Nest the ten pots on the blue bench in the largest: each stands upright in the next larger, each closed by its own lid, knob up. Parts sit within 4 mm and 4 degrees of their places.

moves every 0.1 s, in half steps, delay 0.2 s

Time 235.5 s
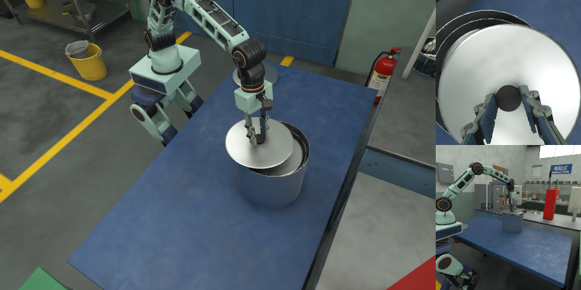C550 R515682403509599487421499439036e455593479

R499498498
hold
hold
R520500495500500500508
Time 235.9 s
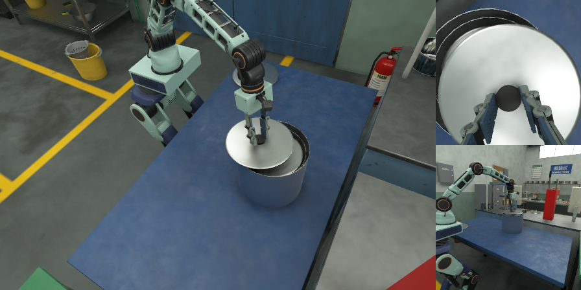C550 R515682403510599487421500439036e455593478

R543504491
R551512489
R547518489
R527524494
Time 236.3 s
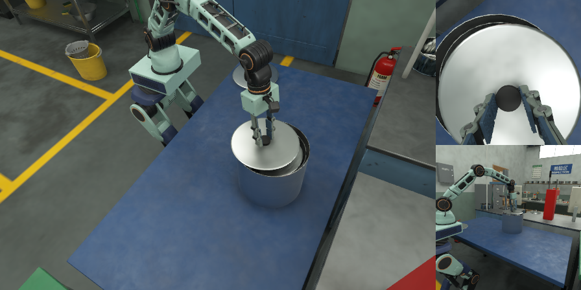C550 R521683402509599488421500439037e458596477

R510528497
R500516500
R498504501
hold
